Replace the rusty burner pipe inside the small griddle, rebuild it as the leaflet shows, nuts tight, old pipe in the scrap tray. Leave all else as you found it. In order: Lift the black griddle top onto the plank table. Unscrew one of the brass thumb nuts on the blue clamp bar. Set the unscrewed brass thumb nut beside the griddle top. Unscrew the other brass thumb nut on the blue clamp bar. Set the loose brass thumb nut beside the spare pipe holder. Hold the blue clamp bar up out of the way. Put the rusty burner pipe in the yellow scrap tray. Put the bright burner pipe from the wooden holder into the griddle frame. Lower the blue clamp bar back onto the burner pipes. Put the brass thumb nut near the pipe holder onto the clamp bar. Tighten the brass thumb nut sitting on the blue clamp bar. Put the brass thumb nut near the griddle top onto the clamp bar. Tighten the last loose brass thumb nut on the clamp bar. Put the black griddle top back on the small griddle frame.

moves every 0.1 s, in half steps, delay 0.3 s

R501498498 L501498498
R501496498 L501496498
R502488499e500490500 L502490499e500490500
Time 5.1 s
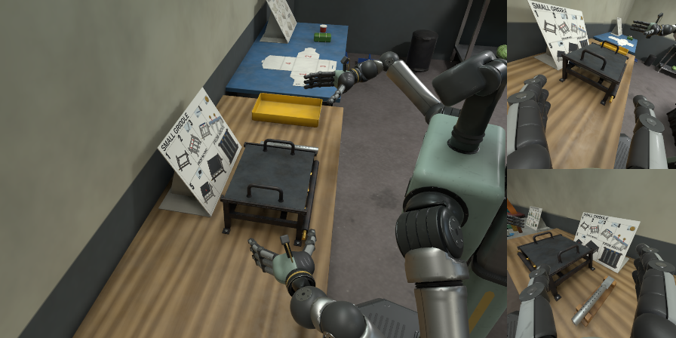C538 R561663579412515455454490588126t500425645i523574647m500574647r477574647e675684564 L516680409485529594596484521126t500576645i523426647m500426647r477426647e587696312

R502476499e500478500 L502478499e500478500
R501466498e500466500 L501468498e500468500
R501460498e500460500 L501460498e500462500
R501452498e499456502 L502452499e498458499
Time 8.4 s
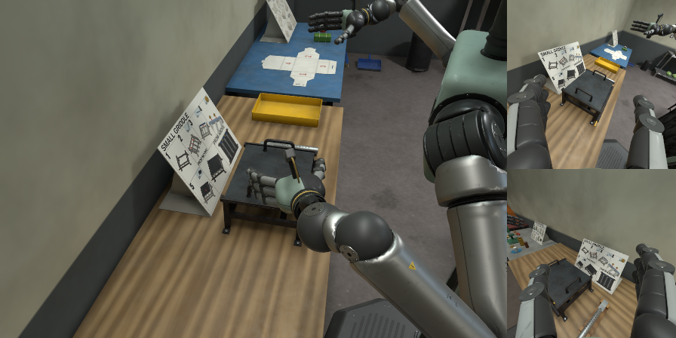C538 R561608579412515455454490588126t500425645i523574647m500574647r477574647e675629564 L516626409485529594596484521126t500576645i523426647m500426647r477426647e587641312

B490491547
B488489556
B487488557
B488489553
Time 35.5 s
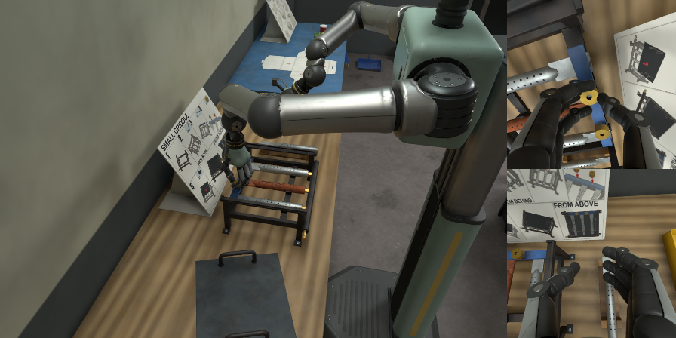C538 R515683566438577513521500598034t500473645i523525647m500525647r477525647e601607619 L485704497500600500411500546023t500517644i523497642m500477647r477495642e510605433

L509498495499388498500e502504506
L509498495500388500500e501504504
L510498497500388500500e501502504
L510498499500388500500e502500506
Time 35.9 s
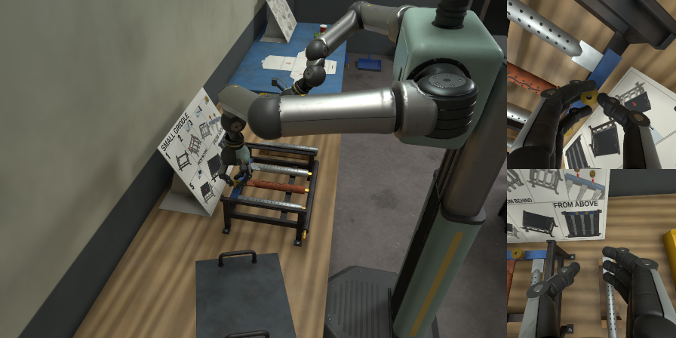C538 R515683566438577513521500598034t500473645i523525647m500525647r477525647e601607619 L484704496500600500406500465023t500517644i523498641m500477647r477495642e510605432

L509498502500390500500e502502508
L509498502500390500500e501502510
L507498502502388499500t500479490m500525491r500501500e500502506
L507498504502388499500t500478490i500501500m500526491r500502500e500500506
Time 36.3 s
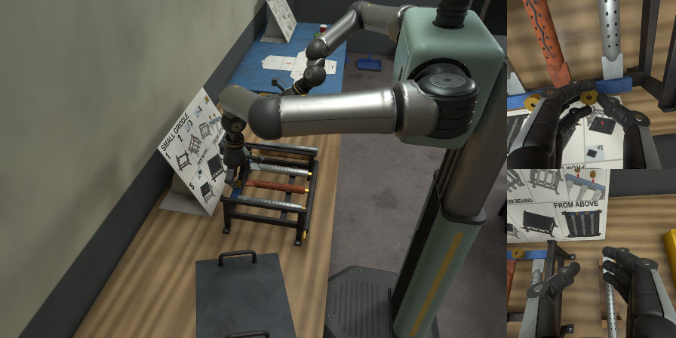C538 R515683566438577513521500598034t500473645i523525647m500525647r477525647e601607619 L485704496499600500463499407023t500517644i523497642m500477648r477495642e510605432

L506498505502388499500e500504508
L506498505500390500500e502504508
L503498503500390500500t500479491m500525491r500499500e503506503
L501498504500396500500t500481491i500499500e502502506
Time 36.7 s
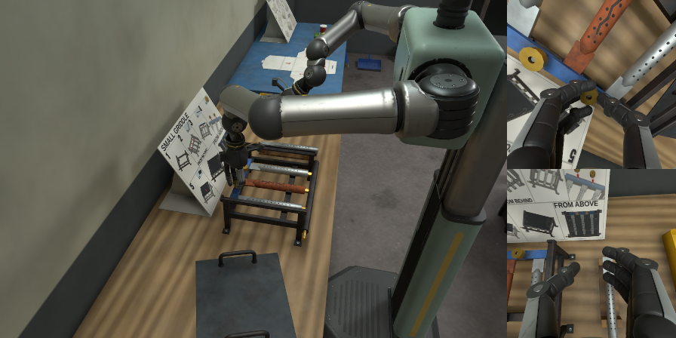C538 R515683566438577514521500598034t500473645i523525647m500525647r477525647e601607619 L485704495500600500544500410023t500517644i523497642m500477648r477496642e510605432

L501498504501432502500t500482493i500499501m500524492r500498501
Li500498501
L498498501502496499500
Lt500483493i500499500m500523492
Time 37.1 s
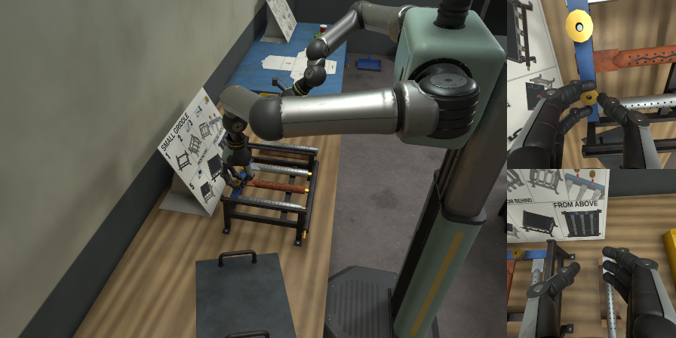C538 R516683566438577514521500598034t500473645i523525647m500525647r477525647e601607619 L486704496500600499594499466023t500517644i523497642m500477648r477496642e510606432

Lt500484493m500522492r500499500
L501498498t500485494m500521493r500498501
Li500499501
Lr500499500
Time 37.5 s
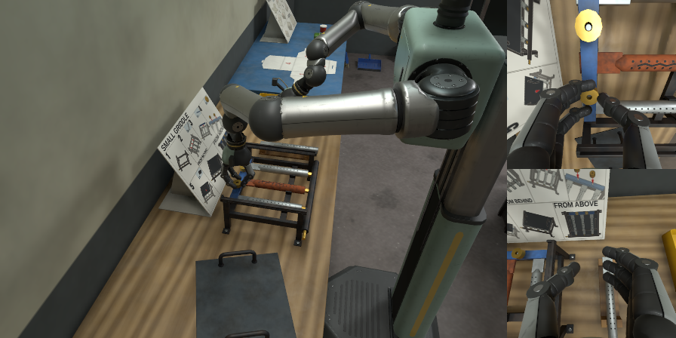C538 R515683566438577514521500598034t500473645i523525647m500525647r477525647e601607619 L486704496501600500595499470023t500518645i523497642m500477648r477495643e510606432

hold
L501498498
hold
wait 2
Lt500486495m500521493
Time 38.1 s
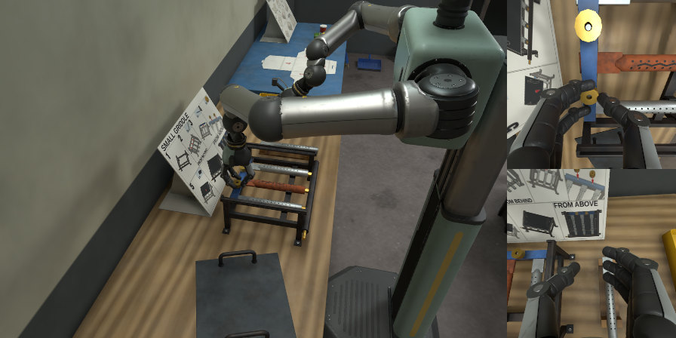C538 R515683566438577513521500598034t500473645i523525647m500525647r477525647e601607619 L486704496500600500595500470025t500518645i523496643m500476648r477493643e510606431

Lt500493498m500510497
Lt500501500m500500501
Li500499500m500499500r500499500
hold
Lt500500499i500498500m500500499r500498500
Lt500501499i500497500m500499499r500497500
Lt500505500i500491502m500495500r500493501
Lt500508500i500480503m500494499r500488502
Lt500506500i500477504m500497499r500488503
Lt500503500i500484503m500501499r500490502
Li500495501m500503499
